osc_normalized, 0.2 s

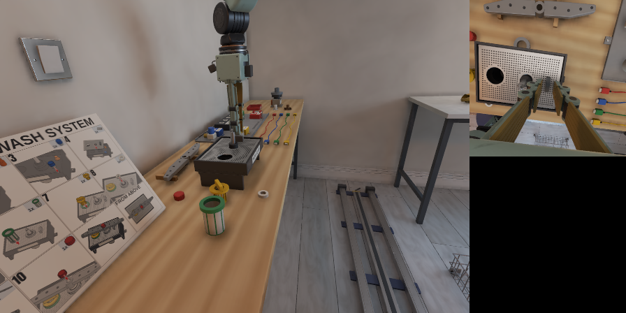R 677 -458 942, 1 1 -100, 0 -100 -1, 28. Base. Camera 426 307 1162, 31 -87 -39, -95 -30 -7

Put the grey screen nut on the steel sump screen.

[0.049, 0.049, 0.175, -0.001, 0.011, 0.000, 0.68, 0.000, 0.000, 0.000]
